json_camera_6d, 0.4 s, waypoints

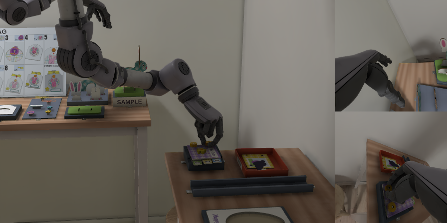R 120 88 1544, -1 95 32, 86 17 -48, 12, tips 15 33 124, 22 62 125, 5 57 124, -12 42 56, -28 39 51. L -287 -345 2127, 0 95 31, -73 21 -65, 96, tips 15 12 123, 26 -105 124, 5 -106 125, -16 -106 122, -40 -102 103. Base. Camera 609, 0 -95 -31
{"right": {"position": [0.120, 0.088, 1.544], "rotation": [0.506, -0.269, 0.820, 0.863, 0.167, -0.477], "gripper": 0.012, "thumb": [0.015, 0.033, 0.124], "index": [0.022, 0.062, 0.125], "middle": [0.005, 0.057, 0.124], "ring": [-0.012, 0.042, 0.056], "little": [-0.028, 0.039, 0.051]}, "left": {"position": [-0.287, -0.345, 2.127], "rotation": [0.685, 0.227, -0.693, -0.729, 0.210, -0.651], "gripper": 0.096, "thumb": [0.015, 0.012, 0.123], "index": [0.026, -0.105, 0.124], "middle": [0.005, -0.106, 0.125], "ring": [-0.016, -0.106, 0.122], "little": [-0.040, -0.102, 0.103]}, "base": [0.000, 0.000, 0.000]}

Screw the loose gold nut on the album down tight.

{"right": {"position": [0.123, 0.087, 1.545], "rotation": [0.842, -0.161, 0.516, 0.540, 0.259, -0.801], "gripper": 0.013, "thumb": [0.015, 0.032, 0.124], "index": [0.022, 0.063, 0.125], "middle": [0.005, 0.058, 0.124], "ring": [-0.012, 0.041, 0.057], "little": [-0.027, 0.039, 0.051]}, "left": {"position": [-0.287, -0.345, 2.127], "rotation": [0.684, 0.226, -0.693, -0.729, 0.210, -0.651], "gripper": 0.096, "thumb": [0.015, 0.012, 0.123], "index": [0.026, -0.105, 0.124], "middle": [0.005, -0.106, 0.125], "ring": [-0.016, -0.106, 0.122], "little": [-0.040, -0.102, 0.103]}, "base": [0.000, 0.000, 0.000]}
